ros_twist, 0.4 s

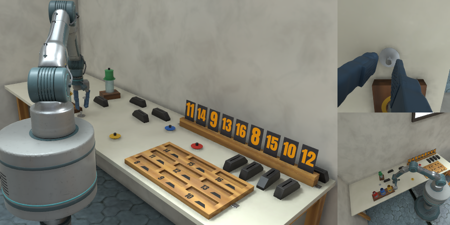R 332 537 56, 0 0 -100, -98 18 0, 28. Base. Camera -304 -1155 740, 55 75 -37, 81 -58 3

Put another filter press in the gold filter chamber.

twist: {linear: {x: 0.004, y: 0.002, z: -0.063}, angular: {x: 0.00, y: 0.00, z: 0.00}}
gripper: {position: 0.028}
cmd_vel: {linear: {x: 0.000, y: 0.000}, angular: {z: 0.000}}
